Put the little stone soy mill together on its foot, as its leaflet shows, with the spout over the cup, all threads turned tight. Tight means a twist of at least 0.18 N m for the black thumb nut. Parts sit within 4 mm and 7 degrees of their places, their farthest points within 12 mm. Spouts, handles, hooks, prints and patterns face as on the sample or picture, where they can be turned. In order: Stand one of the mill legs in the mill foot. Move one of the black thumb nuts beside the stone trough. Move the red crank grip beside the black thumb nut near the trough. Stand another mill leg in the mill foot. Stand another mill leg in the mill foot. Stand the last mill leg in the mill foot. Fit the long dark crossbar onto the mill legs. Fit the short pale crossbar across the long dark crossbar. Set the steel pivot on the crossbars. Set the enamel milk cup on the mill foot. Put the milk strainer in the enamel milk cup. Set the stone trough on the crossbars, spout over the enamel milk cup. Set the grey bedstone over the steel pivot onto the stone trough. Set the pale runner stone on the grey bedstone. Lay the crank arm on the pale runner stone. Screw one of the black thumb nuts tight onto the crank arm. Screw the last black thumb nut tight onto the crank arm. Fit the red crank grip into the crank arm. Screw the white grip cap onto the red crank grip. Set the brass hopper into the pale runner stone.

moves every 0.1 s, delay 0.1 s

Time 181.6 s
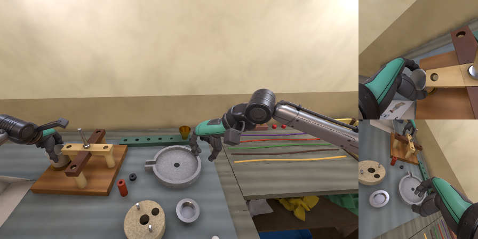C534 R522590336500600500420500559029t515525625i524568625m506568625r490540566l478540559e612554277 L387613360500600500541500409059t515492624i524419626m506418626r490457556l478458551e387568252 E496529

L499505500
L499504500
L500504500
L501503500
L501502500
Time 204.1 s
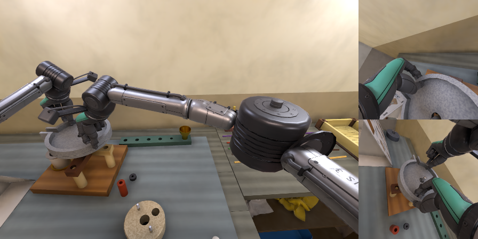C534 R436586344496600495425500566005t515536625i525556625m507557625r490543556l478542551e536540300 L401586372496600495576499435005t516465624i521445626m507444625r489457556l478458551e400553276 E496529

R501511498e500504500 L501511499
R501509499e499502500 L502508498t500469485i490518491
R501506499m498488495e499502500 L502505498
Re499502500
L502498498500501500500
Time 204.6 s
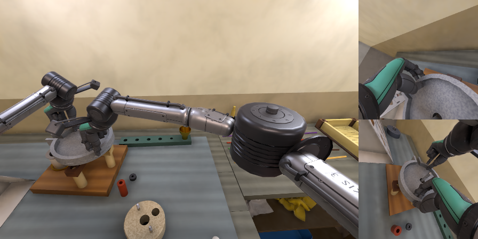C534 R437594344496600495425500566005t515536625i525556625m506557625r490543556l478542551e537543300 L401594372496600495576499435005t520466625i529447625m507445625r489457556l478458551e401556276 E496529

hold
hold
hold
R500497499499500501500 L501496499499501501500t499468485i490519491m499510495
R499497499 L501496499498501501500
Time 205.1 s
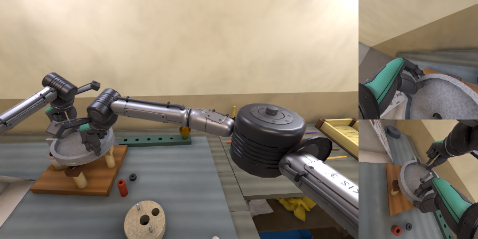C534 R437594344496600495425500566005t515536625i525556625m506557626r490543556l478542551e537543300 L401594373496600495576499435005t520466624i529447625m507445625r489457556l478458551e401556276 E496529

R500499499499501501500 L502498499
R501500499 L503499499
R502501499 L503500499500501500500i495518491m498509495
R501500498 L502500498
R501501498 L501501498
